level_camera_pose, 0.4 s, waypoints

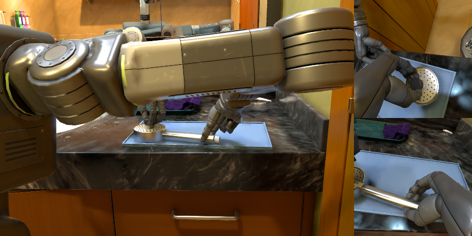R 70 293 850, -46 87 18, 36 0 93, 19, tips 16 27 124, 24 60 125, 6 62 125, -10 43 56, -22 42 51. L -87 257 909, -9 99 12, -64 -15 76, 21, tips 16 -28 124, 25 -64 126, 6 -64 125, -10 -42 56, -22 -42 51. Base. Camera 322, -1 27 96, 100 4 0
R517573462454587518536500593019t500500500i500500500m500500500r500500500l500500500 L478564477491599512436485576021t500500500i500500500m500500500r500500500l500500500 B500500500

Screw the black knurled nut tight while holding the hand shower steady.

R518573462454587518537500593004t502516496i499495498m499490496 L478565477503599516521484597006t501486496i498510497m500505498r499498499
